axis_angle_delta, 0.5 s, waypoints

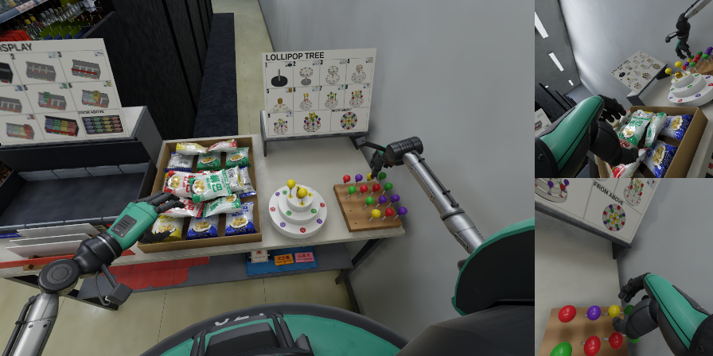R 501 -491 94, 0 0 -100, 81 -58 0, 35, tips 15 22 124, 24 72 125, 7 72 125, -10 40 66, -21 39 59. L 388 161 187, 43 -36 -82, -62 54 -57, 64, tips 15 -7 124, 21 -86 125, 4 -86 125, -12 -87 121, -27 -89 109. Base. Camera 77 -16 676, 62 -13 -77, -21 -98 0

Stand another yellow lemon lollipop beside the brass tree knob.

right position: -0.1 0.0 -2.3; rotation: -0.80 -0.59 -0.09 0.2; gripper: 3.5; thumb: 0.0 0.1 0.0; index: 0.0 0.0 0.0; middle: 0.0 0.0 0.0; ring: 0.0 0.0 0.0; little: 0.0 0.0 0.0
left position: 0.0 0.0 0.0; gripper: 6.3; thumb: 0.1 0.0 0.0; index: 0.0 -0.1 0.0; middle: -0.1 0.0 0.0; ring: 0.0 0.0 0.0
base: 0.0 0.0 0.0
